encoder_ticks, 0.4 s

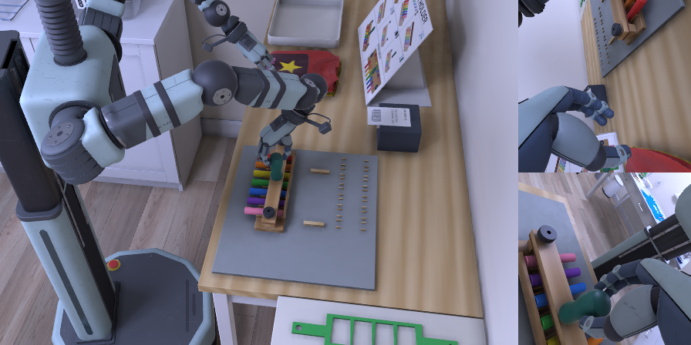R joints 110 -17 11 54 -35 -92 -139, 474 -29 902, 0 0 -100, -97 -26 0, 31, tips 13 17 105, 20 61 105, 5 60 105, -8 33 55. L joints 154 43 -12 125 -12 8 -111, 480 311 932, 45 27 -85, -50 86 0, 36, tips 13 -15 104, 20 -64 105, 5 -64 105, -8 -34 56. Torso joints 712. Base. Camera 379 -1062 1908, 4 70 -71, 100 -9 -4
3297,1859,2171,2659,1652,997,466,31,13,17,105,20,61,105,5,60,105,-8,33,55,3798,2541,1908,3469,1917,2140,786,36,13,-15,104,20,-64,105,5,-64,105,-8,-34,56,712,0,0,2048

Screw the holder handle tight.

3307,1943,2245,2719,1735,1078,594,13,14,31,101,19,56,104,5,54,103,-8,33,53,3798,2540,1910,3470,1917,2141,787,36,13,-15,104,21,-64,105,5,-64,105,-8,-34,55,712,0,0,2048
